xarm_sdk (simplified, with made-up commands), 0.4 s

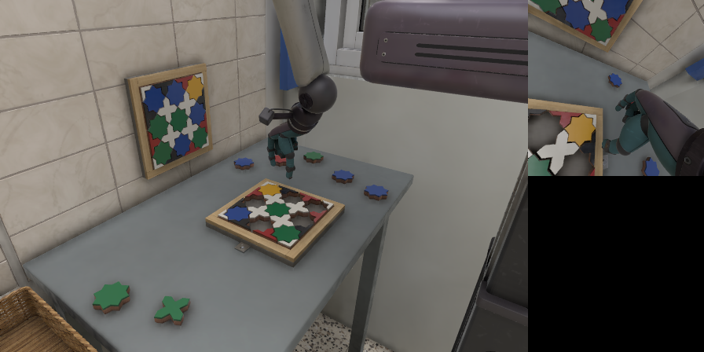R 419 -113 65, 0 0 -100, 90 -44 0, 42, tips 15 8 124, 15 86 126, 6 43 74, -10 40 65, -21 39 59. Base. Camera -7 540 449, 52 -71 -47, -81 -59 -1
arm.set_servo_cartesian([419.3, -113.1, 64.7, -180.0, 0.1, 63.9])
arm.set_gripper_position(369)
arm.move_thumb(14.7, 7.8, 124.5)
arm.move_index(14.8, 85.5, 125.9)
arm.move_middle(6.3, 43.5, 74.2)
arm.move_ring(-10.2, 40.4, 65.4)
arm.move_little(-21.1, 38.9, 59.5)
base.move(0.0, 0.0, 0.0)

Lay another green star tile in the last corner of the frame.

arm.set_servo_cartesian([429.0, -227.9, 66.2, -179.8, 0.0, 57.2])
arm.set_gripper_position(365)
arm.move_thumb(14.7, 8.2, 124.5)
arm.move_index(14.8, 86.2, 125.9)
arm.move_middle(6.3, 43.5, 74.4)
arm.move_ring(-10.2, 40.4, 66.3)
arm.move_little(-21.0, 39.1, 59.2)
